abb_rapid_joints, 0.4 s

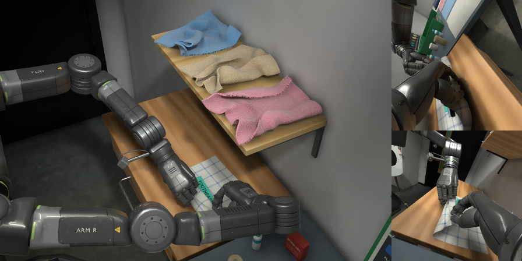R joints 84 22 -39 13 100 -113 -88, 574 -253 837, -32 36 -87, 3 93 37, 0, tips 17 40 125, 24 52 125, 8 49 127, -10 43 56, -22 42 51. L joints 92 7 -95 84 73 -44 -12, 518 -149 795, 31 1 -95, -4 100 -1, 16, tips 15 -25 124, 15 -69 125, 6 -43 74, -10 -40 66, -21 -39 60. Torso joints 191. Base. Camera 207 -861 1771, 32 66 -68, 89 -45 -1
T_ROB_R: MoveAbsJ [84.3,22.0,-38.7,12.9,99.6,-113.5,-88.0], vmax, fine, tool0;
T_ROB_R: g_MoveTo 0.0;
T_ROB_R: Set_thumb [16.9,40.1,124.8];
T_ROB_R: Set_index [24.0,52.3,124.8];
T_ROB_R: Set_middle [7.5,49.3,126.5];
T_ROB_R: Set_ring [-10.5,43.0,55.9];
T_ROB_R: Set_little [-21.8,41.6,51.1];
T_ROB_L: MoveAbsJ [91.8,7.2,-94.8,83.5,72.9,-43.7,-11.8], vmax, fine, tool0;
T_ROB_L: g_MoveTo 16.3;
T_ROB_L: Set_thumb [14.8,-24.9,124.4];
T_ROB_L: Set_index [14.9,-69.1,125.3];
T_ROB_L: Set_middle [6.3,-43.4,74.1];
T_ROB_L: Set_ring [-9.8,-40.5,66.0];
T_ROB_L: Set_little [-21.3,-39.4,59.7];
Set_torso [190.8];
Set_base [0.0,0.0,0.0];

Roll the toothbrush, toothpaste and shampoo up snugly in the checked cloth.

T_ROB_R: MoveAbsJ [84.3,22.0,-38.7,13.0,99.6,-113.5,-87.9], vmax, fine, tool0;
T_ROB_R: Set_thumb [17.6,62.8,115.1];
T_ROB_R: Set_index [21.8,43.7,121.5];
T_ROB_R: Set_middle [4.6,36.4,119.3];
T_ROB_R: Set_ring [-10.7,43.4,55.6];
T_ROB_R: Set_little [-21.1,40.8,52.0];
T_ROB_L: MoveAbsJ [91.8,7.9,-94.7,84.1,73.0,-43.7,-12.1], vmax, fine, tool0;
T_ROB_L: g_MoveTo 0.0;
T_ROB_L: Set_thumb [15.6,-41.6,121.5];
T_ROB_L: Set_index [16.5,-53.0,122.4];
T_ROB_L: Set_middle [6.3,-43.4,71.1];
T_ROB_L: Set_ring [-9.8,-40.5,63.0];
T_ROB_L: Set_little [-21.3,-39.4,56.7];
Set_base [-0.1,0.0,0.0];
